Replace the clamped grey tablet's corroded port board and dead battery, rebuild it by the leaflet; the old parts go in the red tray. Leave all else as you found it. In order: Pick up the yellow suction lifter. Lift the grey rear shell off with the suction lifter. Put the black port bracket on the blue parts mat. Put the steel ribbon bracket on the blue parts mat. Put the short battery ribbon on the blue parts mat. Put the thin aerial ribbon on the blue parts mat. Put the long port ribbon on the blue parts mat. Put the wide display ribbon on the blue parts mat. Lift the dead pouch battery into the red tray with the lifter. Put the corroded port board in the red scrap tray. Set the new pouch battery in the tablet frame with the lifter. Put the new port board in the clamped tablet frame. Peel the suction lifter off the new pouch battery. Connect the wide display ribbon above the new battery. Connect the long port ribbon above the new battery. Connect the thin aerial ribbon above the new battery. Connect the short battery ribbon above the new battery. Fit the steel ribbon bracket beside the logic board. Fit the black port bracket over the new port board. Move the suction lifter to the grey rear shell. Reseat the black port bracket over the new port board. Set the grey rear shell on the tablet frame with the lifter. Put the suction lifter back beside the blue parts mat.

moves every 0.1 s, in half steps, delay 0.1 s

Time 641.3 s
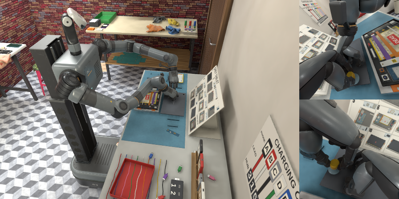C541 R535736533495592539595516475012t518526608i526564607m506544575r487540567e457688450 L538723544498600497482503598013t516470623i525440626m506441625r486457557e457667606

Lt508458478i498529486m500522487r500500499
Ri501506505 Lt507464483i498525488m500518490
Lt506467486i498523490m500516491
Ri501507506
Ri501508506
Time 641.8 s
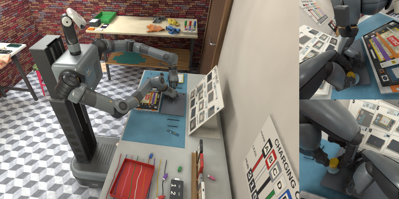C541 R535735533495592539595516475012t518526608i526564608m506544575r487540567e457688450 L538722544497600497482502598014t518471623i525440626m506441624r486457556e458667606

hold
L504504499
Ri501509505 L507506500
hold
hold
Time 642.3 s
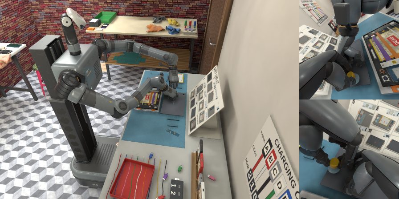C541 R535735533495592539595516475012t518526608i526565609m506544575r487540567e456688450 L538723544497600497482502598014t518471624i525440626m506441624r486457556e458667605

Ri501510505
hold
R501520497 L504500502
R501516497i501510505 L504498502
R501510497 L503496501
R501504497 L503494501
R502498496i501509504 L503486508
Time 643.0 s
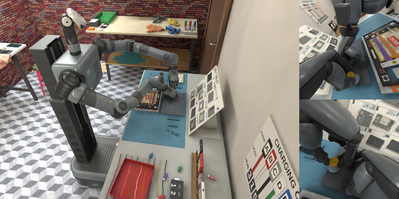C541 R535735533494592538595516475014t518526608i526568611m506544575r487540567e457688449 L538721544497600497482502598014t518471624i525440626m506441624r486457556e458666605

R501488490 L504476524500498500500
R498470487i501505501 L503476527500496500500
R495446489i500497498e511486481 L500486514
R491442489500494500500i500493496
R485460488497484499500i500492497 Lt504466486m500515493
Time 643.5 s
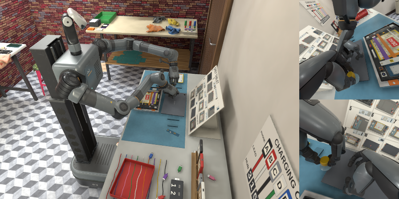C541 R534725530493592538596517476016t518526608i526571611m506544575r487540567e458686445 L538717548497600497480502598014t518471624i525440626m506441624r486457556e456664608

R481480486495476496500i500495498
R482492488496470493500
R482498488494466494500
R478498486494464494500 L500500500
R476500482494464494500
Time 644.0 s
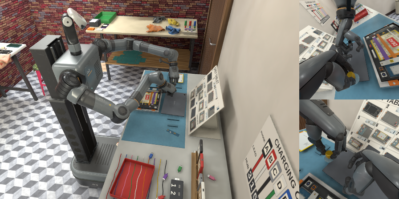C541 R528722526488594530599512503013t518526608i526567609m506544575r487540567e458686436 L539717548497600497480502598014t517471624i525440626m506441625r486457556e457664607

R475500483495464496500
R473500482497464495500e498490461
R475500483496466493500
R476500482494466494500
R473500482494464494500
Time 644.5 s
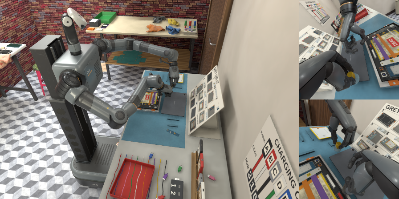C541 R521722521485597521593507536013t518526608i526567609m506544575r487540567e457684426 L539717548497600497480502598014t517471624i525440626m506441625r486457556e457664607

R473498482494464494500
R473500482495466496500
R475500483497464495500
R475500483494464494500
R475498483494466494500
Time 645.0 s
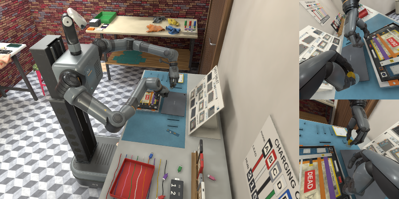C541 R514722516485598510576504565013t518526608i526567609m506544575r487540567e456680417 L539717548497600497480502598014t517471624i525440626m506441625r486457556e457664607

R473498482494466494500
R472500480494464494500
R473500482494464494500
R475500483494466494500
R473500482494466494500
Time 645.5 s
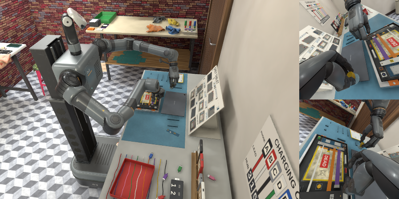C541 R507722510490599500550505586013t518526608i526567609m506544575r487540567e455676411 L539717548497600497480502598014t517471624i525440626m506441625r486457556e457664607

R472500483495464496500
R473500482495464496500
R473500482494464494500e501478483
R473500482494466494500
R476498485494466494500
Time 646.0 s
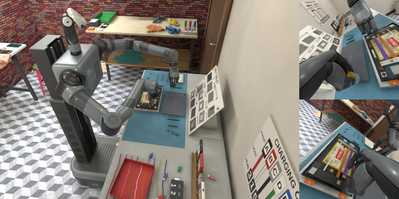C541 R500722505497600493519508598013t518526608i526567609m506544575r487540567e454672407 L539717548497600497480502598014t517471624i525440626m506441625r486457556e457664607

R482500491494466494500
R486508490495472496500
R486524490499486498500
R486528490500496500500
hold
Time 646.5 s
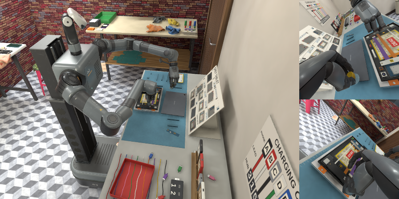C541 R495726502502599490499510599013t518526608i526567609m506544575r487540567e454672405 L539717548497600497480502598014t517471624i525440626m506441625r486457556e457664607

R499502498
hold
hold
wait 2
L497498499
L497496499
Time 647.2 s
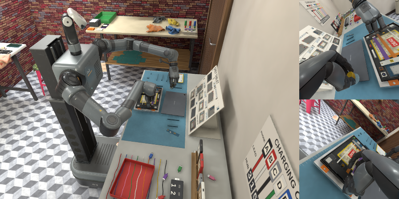C541 R495726502502599490500510599013t518526608i526567609m506544575r487540567e453672405 L539717548497600497480502598014t517471624i525440626m506441625r486457556e456664608

hold
hold
R500510500
R500518500
R500520500
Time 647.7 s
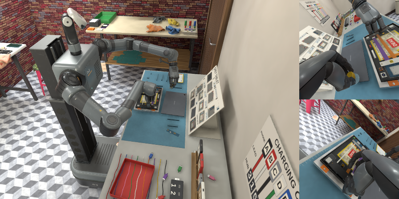C541 R495727502502599490500510599013t518526608i526567609m506544575r487540567e453672405 L538717548497600497480502598014t517471624i525440626m506441625r486457556e456664608

R500516500
R500512500
R499508498
hold
R499502496
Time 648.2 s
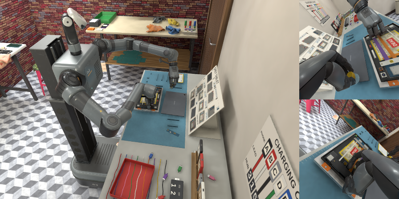C541 R495731502502599490500510599013t518526608i526567609m506544575r487540567e453674406 L538717548497600497480502598014t517471624i525440626m506441625r486457556e456664608

hold
R499500496
hold
R499496498
R500494500
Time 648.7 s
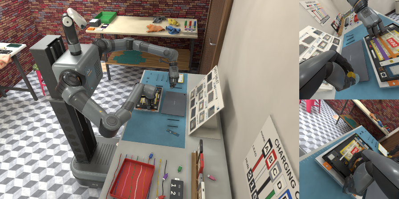C541 R495731501502599490500510599013t518526608i526567609m506544575r487540567e452674405 L538717548497600497480502598014t517471624i525440626m506441625r486457556e456664608

R500492500i500499499
R501492502
R499490503
R498490501 L498500501
R500494500
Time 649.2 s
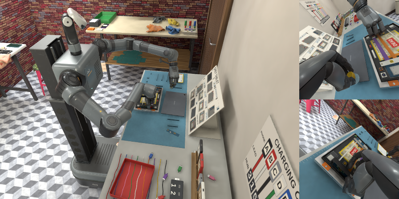C541 R495729501502599490500510599013t518526608i526566609m506544575r487540567e453673405 L538717548497600497480502598014t517471624i525440626m506441625r486457556e456664608

R500496500
R500496500
R499496503
R499496503
R498494501503506501500
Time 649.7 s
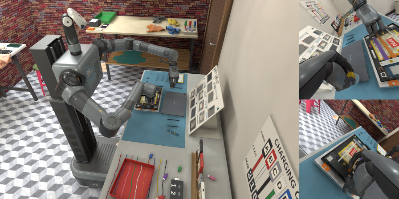C541 R495728502502599490500510599013t518526608i526566609m506544575r487540567e453673405 L538717548497600497480502598014t517471624i525440626m506441625r486457556e456664608

R496490501506514498500
R494494499509520499500
R494500499510524501500
R494502499510526501500
R494502499509524499500
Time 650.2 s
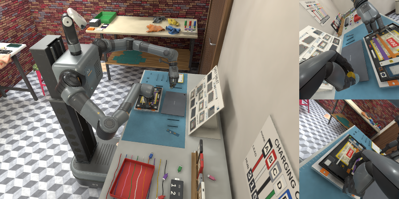C541 R494727502501600497516503599013t518526608i526566609m506544575r487540567e448676401 L538717548497600497480502598014t517471624i525440626m506441625r486457556e456664608

R494504499507522500500
R496502501507518500500
R498500501
hold
R500500500500500500500
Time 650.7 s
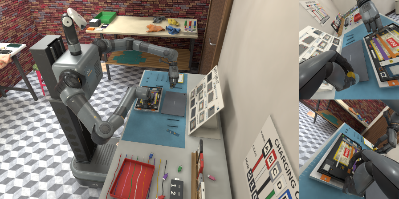C541 R493727502501600502531498595013t518526608i526566609m506544575r487540567e444679399 L538717548497600497480502598014t517471624i525440626m506441625r486457556e456664608

hold
R499502498
R499508498500498500500
R501514497498496501500
R500514500
R500512500
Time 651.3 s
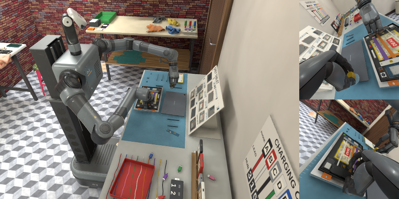C541 R493730502500600502529498596013t518526608i526566609m506544575r487540567e444679399 L538717548497600497480502598014t517471624i525440626m506441625r486457556e456664608

R499510498
hold
R500502500
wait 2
Rt500505500i500496500
hold
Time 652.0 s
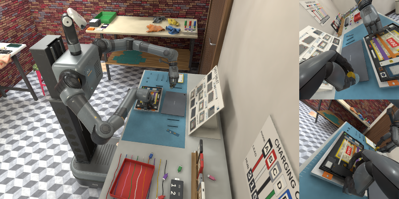C541 R493731502500600501529499596013t518526608i526566609m506544575r487540567e444680400 L538717548497600497480502598014t517471624i525440626m506441625r486457556e456664608

R501500502i500496500
Rt500499500i500500501
Rt500500499i500498499m500500499r500500499
Rt500503498i500496498m500500497r500500497
Rt500504499i499495498
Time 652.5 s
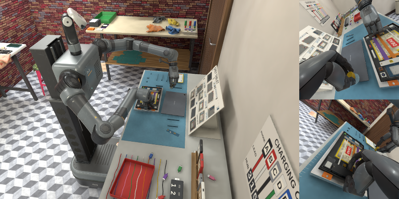C541 R494731502500600501529499596009t517528607i525563609m506544574r487540566e444680400 L538717548497600497480502598014t517471624i525440626m506441625r486457556e456664608

Rm500500497r500500497
Rm500500497r500500497 Lt504466486
Rt501505498m500500497r500500497
Rm500500497r500500497
hold
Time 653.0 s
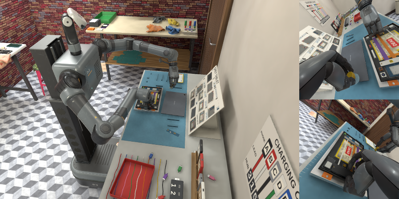C541 R494731502500600502529498596009t517528608i525562609m506544569r487540561e444680400 L538717548497600497480502598014t516471624i525440625m506441625r486457556e456664608

Rm500500497r500501497
hold
R500496500
R500492500m500500497r500501498
R500488500
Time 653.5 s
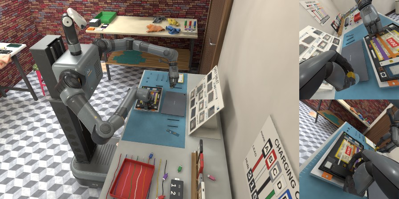C541 R494730502500600502529498596008t517528608i525563609m506544566r487541558e444679400 L538717548497600497480502598014t516471624i525440625m506441625r486457556e456664608

R496484486
R491478465
R484478439
R477490414e448460436
R475498401501502502500
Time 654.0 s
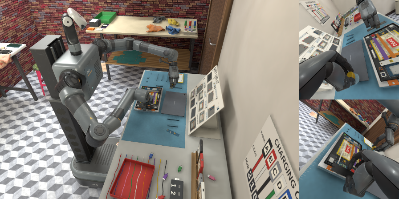C541 R490726489501600502530498596008t517528608i525563609m506544564r487542556e437673389 L538717548497600497480502598014t516471624i525440625m506441625r486457556e456664608

R473500398
R473500398500502500500
R474500400
R478510409
R482528426
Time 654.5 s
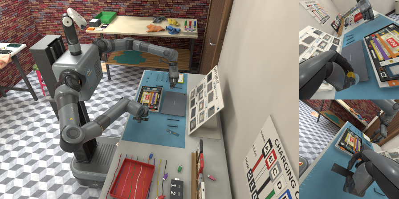C541 R483727462501600502531498595008t517528608i525563609m506544564r487542556e417659375 L538717548497600497480502598014t516471624i525440625m506441625r486457556e456664608

R490542452
R497548481 L500500500
R499542498
R501526502
R500512500
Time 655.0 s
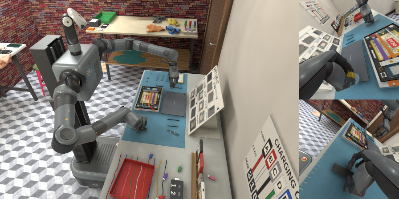C541 R482737456500600502531498595008t517528608i525563609m506544564r487542556e414660375 L538717548497600497480502598014t516471624i525440625m506441625r486457556e456664608

hold
hold
hold
Rt501502499i500497499
Rt500499500i500499500
Ri500501500
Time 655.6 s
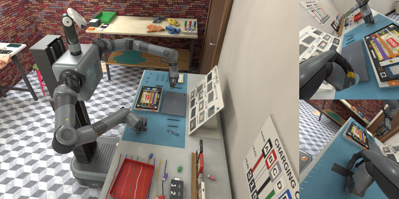C541 R482738456500600502531498595009t518528608i525562609m506544564r487542556e414661375 L538717548497600497480502598014t516471624i525440625m506441625r486457556e456664608

Rt500498500i500502500
Rt500497500i501504500m500500501r500500501
Rt500493500i501509500m500499505r500499505
Rt500495500i501507500m500499507
Rm500499507r500499505
Rm500501506r500499505
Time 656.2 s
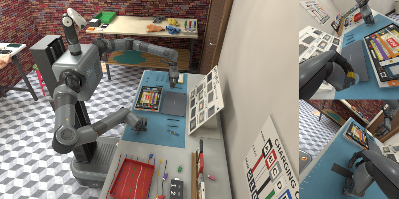C541 R482737456500600502531498595019t517522608i526571609m506543569r487541561e414661375 L538717548497600497480502598014t516471624i525440625m506441625r486457556e456664608

Rm500501504r500499505
R500498500
R500492500
R500486500m500500501
R498484501
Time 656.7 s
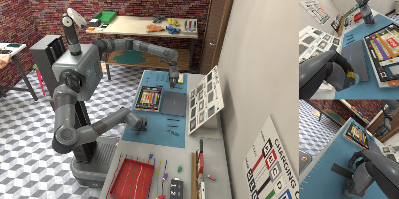C541 R482736456500600502531498595020t517521608i526571609m506544574r487540566e414660375 L538717548497600497480502598014t516471624i525440625m506441625r486457556e456664608

R498486501
hold
hold
hold
R501472504t500505500i500494499
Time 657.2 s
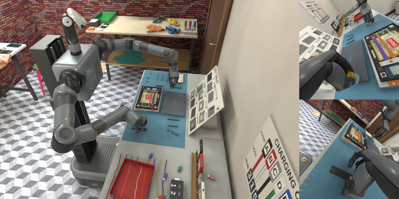C541 R482734456500600502531498595020t517521608i526571609m506544575r487540566e414659374 L538717548497600497480502598014t516471624i525440625m506441625r486457556e456664608

R503448515
R508456545
R516478578i500495500e552534521
R520492595t500501500e565552534 Lt506466486i498523490m500514493
R521498597t500502500e565554541
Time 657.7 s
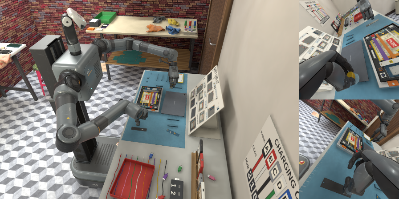C541 R484726468500600502531498595011t517526608i526564609m506544575r487540566e423664378 L538717548497600497480502598014t516471624i525440625m506441625r486457556e456664608

R519500598t500503500
R516500597502500499500t500504500
R516500597t500501499i500498499m500500499
R518500596t500501500i500499500m500501500
R518500596i500499500m500500499
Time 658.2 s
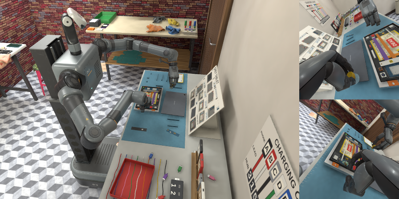C541 R489726495500600502531498595006t518530607i525561608m506544575r487540566e441677395 L538717548497600497480502598014t517471624i525440626m506441625r486457556e456664608

R518498596502500499500t500503499i500497499m500500498r500501498
R520498595t500499500i500500501m500499500r500500501
R518500596t500501500i500501500m500500501r500500501
R518500596i500502501
R518498596
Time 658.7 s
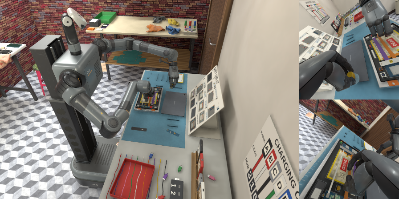C541 R495726522500600503531498595006t517530607i525561609m506544574r487540567e455682417 L538717548497600497480502598014t517471624i525440626m506441625r486457556e456664608

R519498593502500499500
R518500589
R514510568
R508518541
R504514517
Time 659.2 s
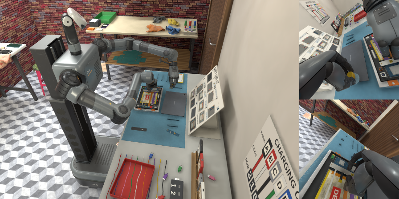C541 R499727544500600503531498595005t518531607i525561609m506544575r487540567e460682437 L538717548497600497480502598014t517471624i525440626m506441625r486457556e456664608

hold
R501500497502500499500
hold
R500502500
R500508500
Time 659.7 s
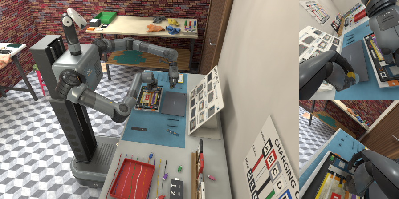C541 R499728546500600503531497595005t518531607i525561609m506544575r487540567e460683437 L538717548497600497480502598014t517471624i525440626m506441625r486457556e456664608

R502512499503500501500
R502514499
R500512500
R498508501
R500504500
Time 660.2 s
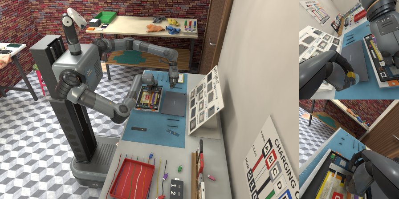C541 R499731546500600505531496595005t518531607i525561609m506544575r487540567e459684437 L538717548497600497480502598014t517471624i525440626m506441625r486457556e456664608

hold
hold
Rt500503500i500497500
Rt500505500i500495500
hold
Rt500499500i500499500
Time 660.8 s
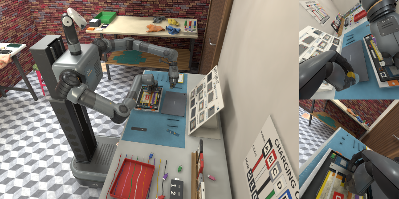C541 R499731546500600505531495595002t517533608i525559610m506544575r487540567e459684437 L538717548497600497480502598014t517471624i525440626m506441625r486457556e456664608

Rt501503498i500496497m500500499r500500499
Rm500500498r500500498
Rt501504498i500496498m500500497r500500497
hold
hold
Rm500500499
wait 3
R498498501
R498496501
R499494503
hold
R499492503
R499490503
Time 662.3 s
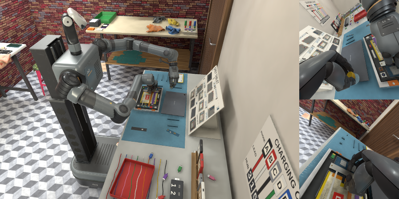C541 R499732546500600504531496595002t517532608i525558609m506544571r487540564e459684437 L538717548497600497480502598014t517471624i525440626m506441625r486457556e456664608

Rt501505498i500496498r500501499
R498492501
R499496498
R501496497
R501494497
